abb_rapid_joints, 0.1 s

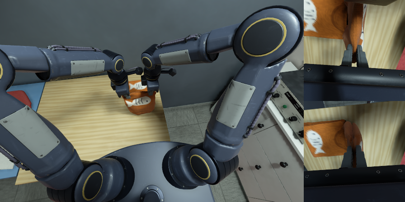R joints -15 31 12 107 -27 54 -46, 409 -58 232, 0 6 -100, -100 -1 0, 7. L joints -16 30 10 108 -23 51 -48, 408 55 231, 0 -11 -99, -100 -2 0, 9. Torso joints 593. Base. Camera 39 -10 789, 49 -7 -87, -15 -99 0
T_ROB_R: MoveAbsJ [-15.5,31.3,12.2,106.8,-26.9,53.6,-45.9], vmax, fine, tool0;
T_ROB_R: g_MoveTo 7.0;
T_ROB_L: MoveAbsJ [-16.3,30.4,9.6,107.7,-22.9,50.7,-48.3], vmax, fine, tool0;
T_ROB_L: g_MoveTo 8.8;
Set_torso [592.5];
Set_base [0.0,0.0,0.0];

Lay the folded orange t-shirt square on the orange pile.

T_ROB_R: MoveAbsJ [-13.9,35.2,11.8,102.5,-26.8,54.3,-48.2], vmax, fine, tool0;
T_ROB_R: g_MoveTo 6.1;
T_ROB_L: MoveAbsJ [-14.7,34.4,9.3,103.2,-22.7,51.7,-50.2], vmax, fine, tool0;
T_ROB_L: g_MoveTo 7.6;
Set_base [0.1,-0.2,0.0];
